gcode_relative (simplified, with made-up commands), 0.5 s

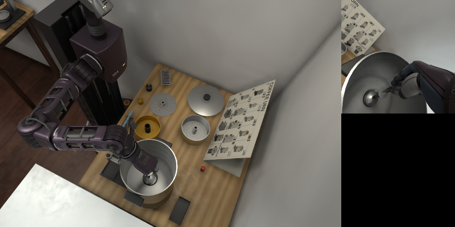R 505 -323 323, 0 0 -100, 100 10 0, 3, tips 13 29 104, 20 42 106, 5 48 105, -8 35 48, -18 35 44. Base. Camera 653 -499 1152, -20 42 -88, 85 52 5

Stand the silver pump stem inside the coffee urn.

G91 G1 X1.6 Y-0.5 Z-10.6 A0.5 B-0.3 C0.0 S0.0
